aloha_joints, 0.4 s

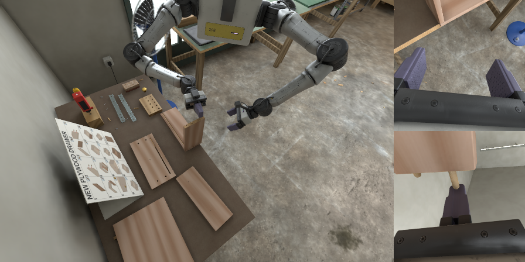R joints 61 35 -83 109 -27 -43 93, 600 -35 1073, 87 50 -1, -50 87 1, 0. L joints 98 37 -137 103 -5 12 -106, 506 118 935, 13 -74 -67, -99 -9 -9, 94. Torso joints 392. Base. Camera 1087 9 1700, -53 -6 -85, -18 98 5
[1.715, 0.654, -2.396, 1.794, -0.080, 0.215, -1.853, 1.00, 1.071, 0.609, -1.450, 1.899, -0.465, -0.754, 1.616, 0.00, 0.392, 0.000, 0.000, 0.000]

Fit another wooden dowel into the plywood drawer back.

[1.715, 0.654, -2.396, 1.794, -0.080, 0.215, -1.853, 1.00, 1.073, 0.599, -1.447, 1.882, -0.462, -0.747, 1.614, 0.00, 0.392, 0.000, 0.000, 0.000]
